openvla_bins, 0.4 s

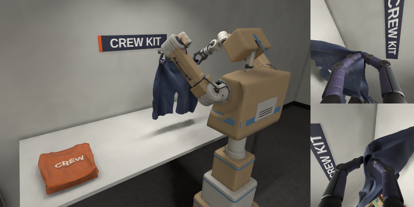R 310 -348 1578, -53 29 80, 26 95 -18, 0, tips 0 0 144, 0 16 145. L 41 -318 1393, -42 10 90, -5 -99 9, 0, tips 0 6 146, 0 -9 145. Base. Camera 1633, 1 -93 -37

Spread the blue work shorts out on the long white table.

125 106 128 153 134 127 0 128 128 128 128 128 128 123 129 135 134 109 94 0 128 128 128 128 128 128 128 128 128
